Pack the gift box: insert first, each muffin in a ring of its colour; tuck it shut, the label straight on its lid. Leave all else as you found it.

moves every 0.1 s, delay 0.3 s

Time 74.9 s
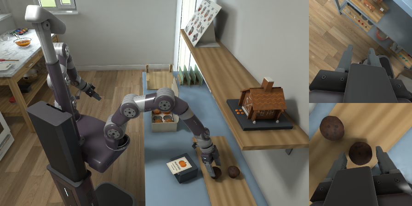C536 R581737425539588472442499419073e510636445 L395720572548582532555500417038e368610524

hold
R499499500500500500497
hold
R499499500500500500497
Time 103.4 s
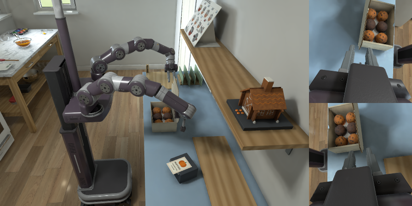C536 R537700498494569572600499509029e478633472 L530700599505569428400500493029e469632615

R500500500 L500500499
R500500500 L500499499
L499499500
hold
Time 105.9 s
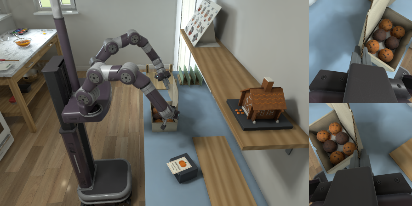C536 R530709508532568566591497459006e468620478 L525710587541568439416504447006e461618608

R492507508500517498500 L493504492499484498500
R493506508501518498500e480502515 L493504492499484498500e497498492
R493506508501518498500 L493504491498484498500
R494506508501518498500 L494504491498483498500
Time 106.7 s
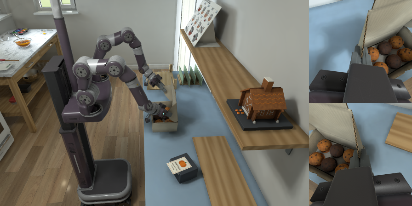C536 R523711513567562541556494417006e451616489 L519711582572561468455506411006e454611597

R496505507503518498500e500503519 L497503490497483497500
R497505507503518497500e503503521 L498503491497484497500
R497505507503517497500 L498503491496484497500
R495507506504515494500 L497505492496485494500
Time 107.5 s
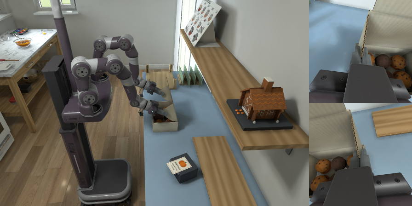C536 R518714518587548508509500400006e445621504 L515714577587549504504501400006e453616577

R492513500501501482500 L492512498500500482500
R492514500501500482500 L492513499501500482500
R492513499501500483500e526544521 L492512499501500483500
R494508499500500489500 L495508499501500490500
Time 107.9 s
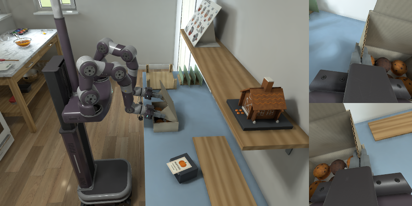C536 R515719519596527502501503400006e446634511 L512718575596527510511498401006e457632569

L498503500500501496500
hold
R498498500 L498498500500500500500
hold
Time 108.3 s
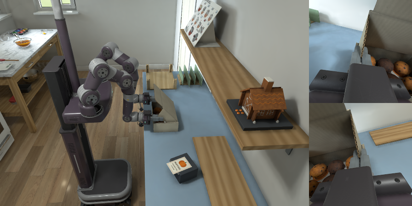C536 R513723519600508501501503400006e453650517 L510723575599507510511497401006e458650566

L499499499
hold
hold
R498498500
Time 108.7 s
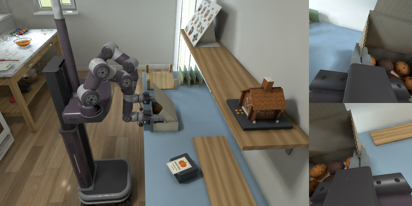C536 R513723519600508502501503400006e453650517 L510723575599507510510497401006e459650567

hold
hold
hold
R499499501500500499514
hold
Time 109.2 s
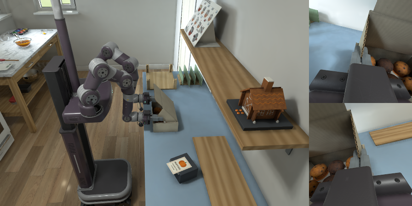C536 R513723518600508501501503400006e453650517 L510722575599508510510497401006e459650566

R499499500
hold
R490500499500500504503 Le491501503
R475502499500500511500
R464503499499500516503
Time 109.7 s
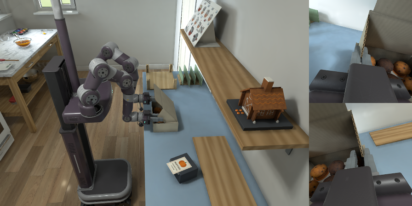C536 R513723519600507501501503400020e453651517 L510723575599508510510497401006e459650566

R461504498499500519500
R470503485500501516500
R487499464502502509500e511486475
R501492456505505505500
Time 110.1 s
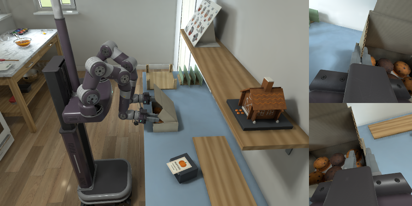C536 R504724518598521502501503400026e449644519 L510723575599508510510497401006e456650567

R510481464509507504500
R515469476511509505500
R519460487512511506500
R518457494513512506500
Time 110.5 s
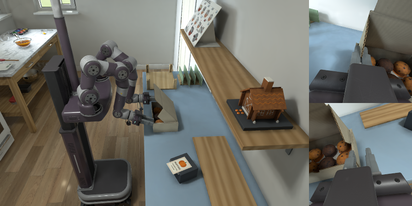C536 R497723507593537499497506400026e451634511 L510722575599508510510497401006e456650567

R517457498513512507500
R513461500513511507508
R508468501513511507500
R505473503513512506514
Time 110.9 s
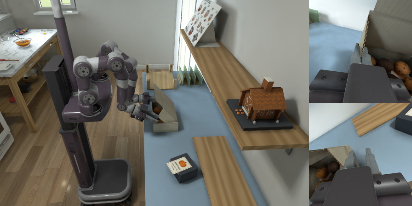C536 R504708499589545493481523404026e446614502 L510723575599507510510497401006e456650567

R503475505513512506500
R502475507513511507507
R501475507513511507500
R501475508513511507507
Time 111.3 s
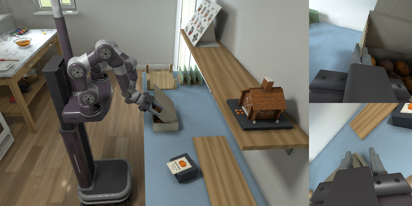C536 R509694499582556488462537415042e435598499 L510723575599507510510497401006e457650567

R501478509513511507500
R501480514513511507504
R501483521513511507500
R502487531513511506500
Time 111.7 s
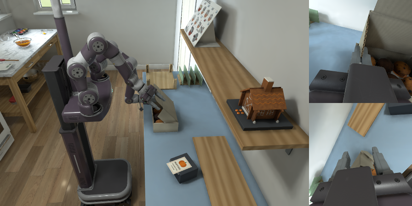C536 R510683502573567487445547432056e428589497 L510723575599507510510497401006e457650567

R502494544513511506500
R501499552513511507500
R501501555513511507500
R501502556514511507500
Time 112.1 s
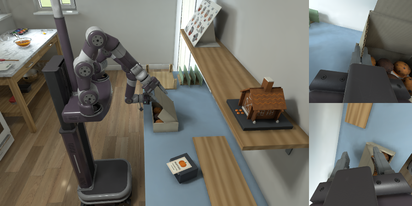C536 R511676511564576490430552452060e429583499 L510723575599507510510497401006e456650567

R501502556514511507500
R500505555513511506500
R498511553511510505500
R497511540509507504500
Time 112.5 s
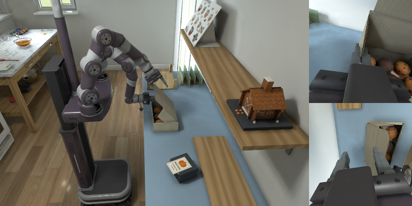C536 R512677537553585496417551477060e436586511 L510723575599507510510497401006e456650567

R497506519
hold
hold
hold
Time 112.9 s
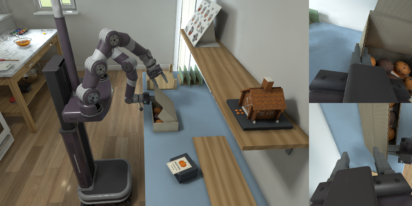C536 R512680556547588501412547494060e441590519 L509723575599507510510497401006e456650567

hold
hold
R500499498
hold
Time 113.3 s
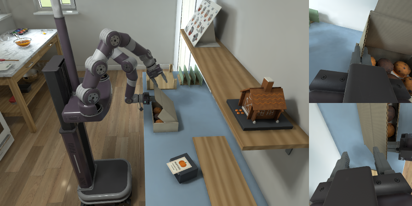C536 R511681557547588503412547495060e441591519 L509723575599507510510497401006e456650567

hold
hold
R500509496500499500503
R500518492
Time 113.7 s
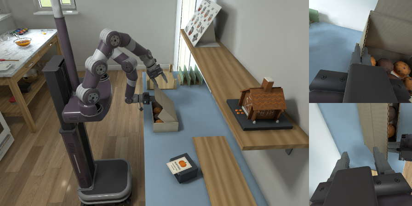C536 R512681557547588503412547495060e441591519 L509723575599507510510497401006e456650567

R493518493500499501500
R486515496500500502500
R484516498500500503500
R485519499499500504500
R489523499499500504500
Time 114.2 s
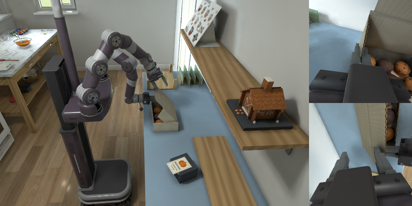C536 R511687555546589503412546494063e442592519 L509723575599507510510497401006e456650567

R494524499500500504500
R499524499500500504500
R502522499499500504500
R503518499
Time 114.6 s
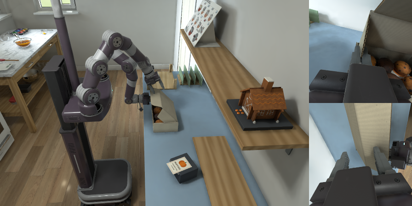C536 R506694554542591503410542494062e444594521 L509723575599507510510497401006e456651567

R503513499 L500497500500500500514
R501508499
R500504499
R501501500500500500500 L499500500500499500500
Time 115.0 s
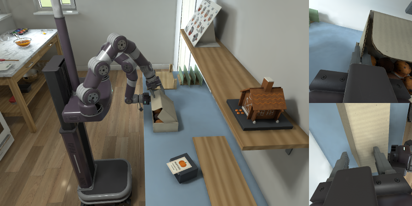C536 R507702555538593502408538494062e449598524 L509723575599507510510497401006e456651567

L497500499500500501500
L484502498500505506500
L469503498500509511504
R500499500 L461504498500511513500
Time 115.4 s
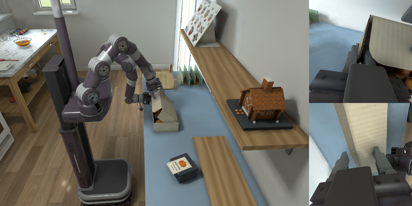C536 R507704554537593502407537494063e450600524 L509722575599507510510497401020e456650567

L462504502501512513491
L476502520500510512500
L492500538499508511496
L508499537499509510500
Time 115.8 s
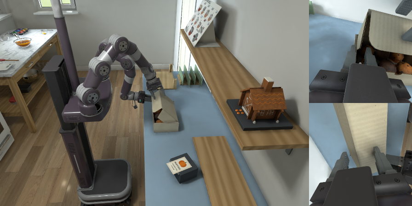C536 R507704554537593502407537494063e450600524 L499724574598520500500497400024e455645571

L521499526499510511500
L532500514499511513500
L539500505498512514497
L542500502498512514500
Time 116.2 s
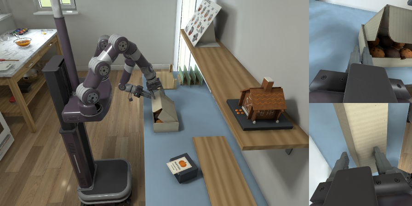C536 R507704555537593502407537494063e450600524 L494724586592536486487495401011e454636597

L543500502499511515500
L542500502499511515500
L541500502499511514494
L540500501499511514500
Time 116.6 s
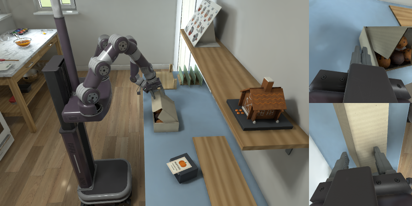C536 R507704555537593502407537494063e450600524 L510725590580552469472488405006e455626604

L538501499498511514500
L534503494498511514500
L528506486499511514500
L521510474499511514500
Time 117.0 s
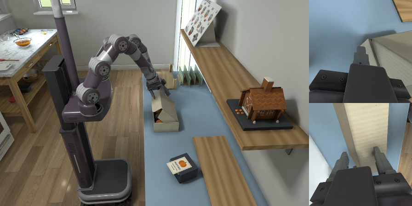C536 R507704555537593502407537494063e450600524 L529726591561566456460478411000e463626606

L514514464498511514500
L506517459498510513500
L499517460499509511500
L491511469499506507500
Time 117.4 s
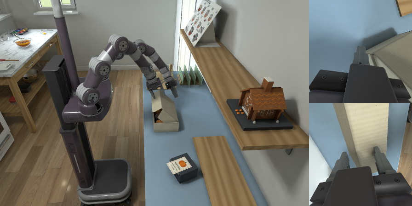C536 R507704555537593502407537494063e450599524 L542729586537576446451467419000e473635604

R500501499 L487504480
R500507499 L490500490
R501514499500500499497
R502517500
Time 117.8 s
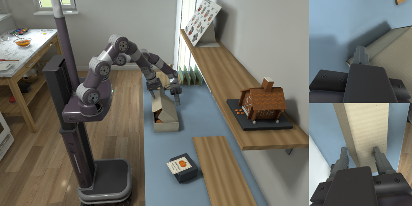C536 R508704555537593502407537494063e450599524 L542736570517579441447457427000e478647596

R501518500
R500516499
R499514499
R499509499
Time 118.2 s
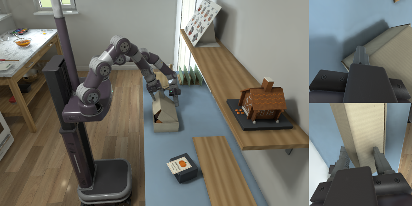C536 R508709554537593502407537494060e452602526 L540736568517579441447457427000e478645595

R500503499500500499497
hold
hold
hold
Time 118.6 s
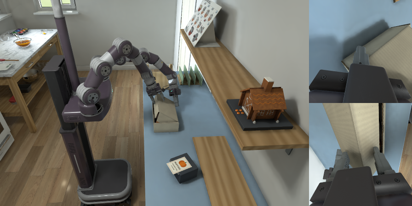C536 R507715554537593502407537494060e454606528 L540736568517579441447457427000e478645595

hold
R503505500501501500500
R504511500
R502513500500501499500
R499513500
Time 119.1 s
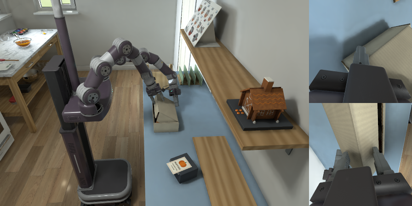C536 R507715554537593502407537494058e453606528 L540736568517579441447457427000e478645595

R498513499500500502500
R498512499500500506503
R496509499499501509500
R494506499500500511515
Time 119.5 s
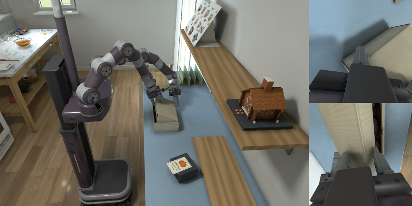C536 R507720555536593502407536495058e455609529 L540736568517579441447457427000e478645595

R491505499501500508500
R490503499501500503518
R491503499
hold
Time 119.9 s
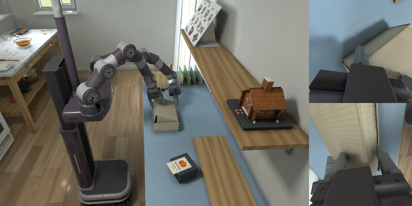C536 R505724554525597501403525495076e459611530 L540736568517579441447457427000e478645595

hold
hold
R495506499500499500500 L504493506
R492511499 L508485513
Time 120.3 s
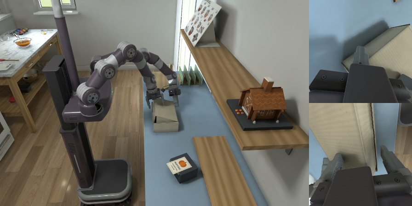C536 R503725554523597502403523495094e459611530 L540736568517579441447456427000e478645595

R492514499500499501500 L504476522
R493514499 L497470528
R495513499 L488470527498500499500
R496511499 L480475519495500498500
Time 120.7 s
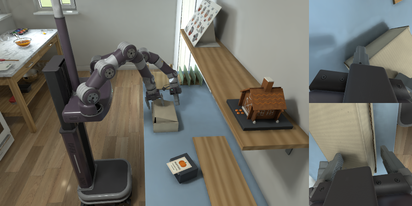C536 R502727554523597502403523494094e459612531 L542734571517579441447456427000e478645596

R497509499 L470483509490500497500
R497507499 L462489502486501497500
R498505499 L457491498484501496500
L459492497485501496500
